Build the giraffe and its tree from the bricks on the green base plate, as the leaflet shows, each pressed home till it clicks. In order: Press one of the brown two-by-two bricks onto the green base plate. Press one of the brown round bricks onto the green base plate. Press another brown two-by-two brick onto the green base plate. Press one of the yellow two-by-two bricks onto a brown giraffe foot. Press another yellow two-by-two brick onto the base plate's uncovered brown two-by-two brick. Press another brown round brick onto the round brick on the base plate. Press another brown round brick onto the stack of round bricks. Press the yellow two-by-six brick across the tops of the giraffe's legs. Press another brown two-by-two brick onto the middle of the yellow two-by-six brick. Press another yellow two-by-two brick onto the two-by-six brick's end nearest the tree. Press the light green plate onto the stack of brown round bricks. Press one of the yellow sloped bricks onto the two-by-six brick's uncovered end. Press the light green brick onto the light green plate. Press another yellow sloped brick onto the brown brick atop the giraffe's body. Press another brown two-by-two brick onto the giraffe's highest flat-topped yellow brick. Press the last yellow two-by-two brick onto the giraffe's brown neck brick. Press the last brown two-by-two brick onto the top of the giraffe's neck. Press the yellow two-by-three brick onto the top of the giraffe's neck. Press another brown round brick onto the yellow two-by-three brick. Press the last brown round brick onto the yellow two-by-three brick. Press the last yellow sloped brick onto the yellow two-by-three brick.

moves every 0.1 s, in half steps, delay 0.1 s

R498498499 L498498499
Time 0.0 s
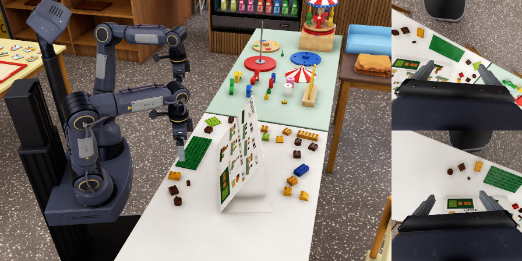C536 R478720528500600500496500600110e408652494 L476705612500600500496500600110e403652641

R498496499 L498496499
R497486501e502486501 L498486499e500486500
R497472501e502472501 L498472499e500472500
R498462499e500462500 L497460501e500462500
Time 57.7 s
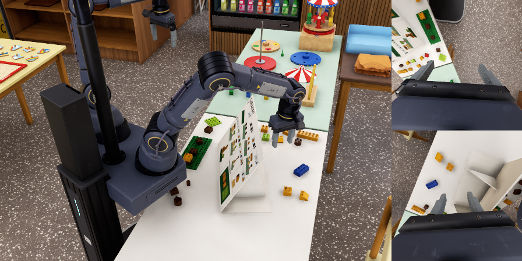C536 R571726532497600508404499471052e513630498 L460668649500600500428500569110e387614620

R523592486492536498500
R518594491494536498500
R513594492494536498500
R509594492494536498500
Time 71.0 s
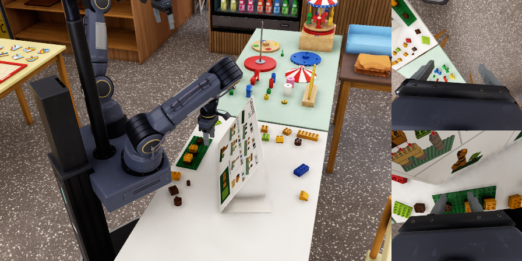C536 R504762594500600500454500411052e516651537 L463667699509599506446500584110e399619644

B495526436
B495528432
B495529430
B495530427
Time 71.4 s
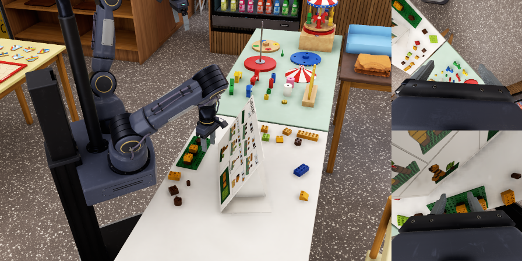C536 R502762582500600500437500422052e502651524 L483667694510599504464500593110e409619653

B495533422
R498498499 B495533420
B495534417
B495534419
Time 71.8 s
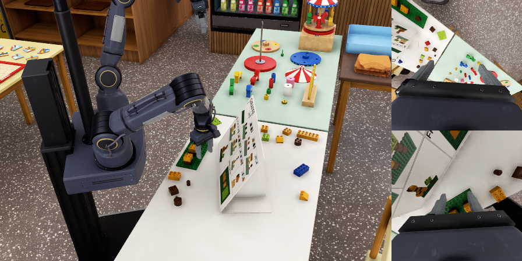C536 R497762569500600500420500440052e482651513 L506667683511599501488500599110e424619660

B495534419
B495535416
B495535416
B494535415
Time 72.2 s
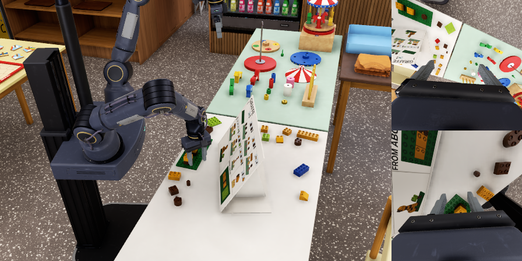C536 R488762558500600500407500463052e459651507 L526667665511599499514500599110e441619664

B495533420
B495533421
B495532422
B495532423
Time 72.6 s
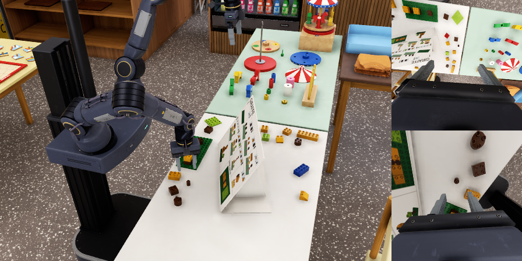C536 R477762549500600500401500487052e437651507 L540667644510599496538500593110e458619664

B495531426
B495530428
B495528432
B496525438
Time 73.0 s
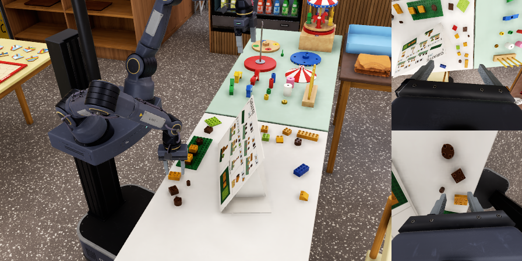C536 R466762544500600500400500509052e418651512 L548667623509599494557500582110e472619660

B496524441
B496522447
B496520451
B496518456
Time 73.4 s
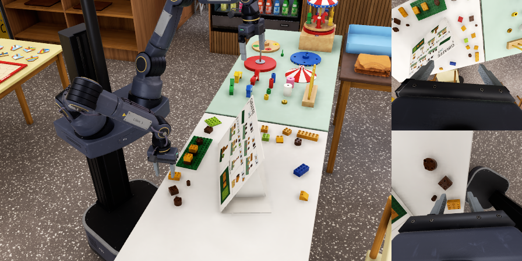C536 R456762542500600500403500525052e403651518 L551667605508599492570500571110e482619655

B497516462
B498514467
B498511474
B498509479
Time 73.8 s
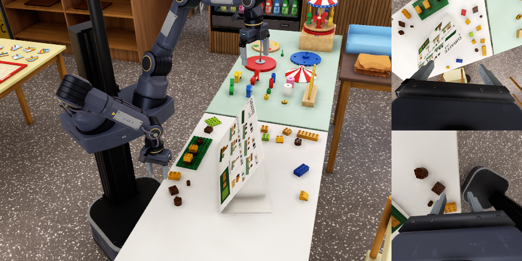C536 R451762541500600500406500535052e396651523 L551667595507599492577500564110e488619651

B498506485
B499503491
hold
hold
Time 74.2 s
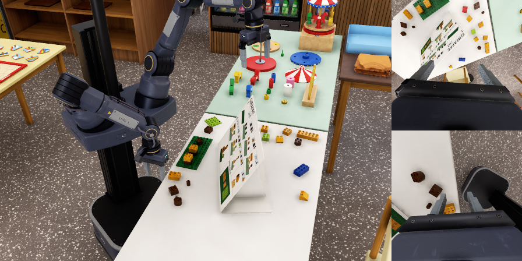C536 R449762541500600500408500538052e393651525 L551667592507599491579500561110e489619650

hold
hold
R516504484 L509520505500500500460
R536510465 L523544507498498499460
